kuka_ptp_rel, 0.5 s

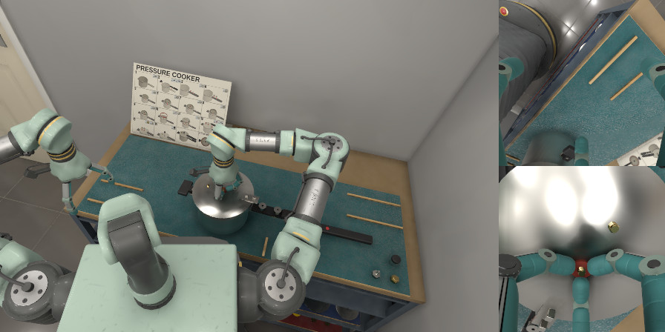R joints 98 31 -96 114 -118 103 -111, 437 -105 150, 1 0 -100, 95 -31 1, 15, tips 0 -16 132, 13 8 133, -14 7 133. L joints 99 62 -81 125 -122 127 75, 380 295 227, 0 0 -100, 57 82 0, 130, tips 0 73 147, 63 -36 147, -63 -37 147. Torso joints 303. Base. Camera -151 -113 976, 64 -7 -76, -3 -100 7

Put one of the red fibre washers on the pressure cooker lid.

R: GRIP(20.0)
R: SET_thumb({thumb_x 0.0, thumb_y -24.9, thumb_z 18.7})
R: SET_index({index_x 30.0, index_y 18.1, index_z 32.4})
R: SET_middle({middle_x -32.9, middle_y 16.2, middle_z 33.2})
L: GRIP(130.5)
